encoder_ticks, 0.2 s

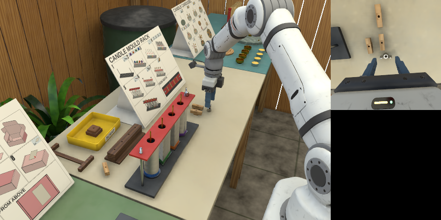R joints 46 57 74 0 50 -52, 516 -478 50, -1 0 -100, 11 -99 0, 53. Torso joints 545. Base. Camera 150 509 686, 42 -72 -55, -86 -51 1
2575,2693,2885,2043,2618,1453,53,545,0,0,2048

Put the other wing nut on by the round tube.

2575,2710,2881,2043,2604,1464,53,545,0,0,2048
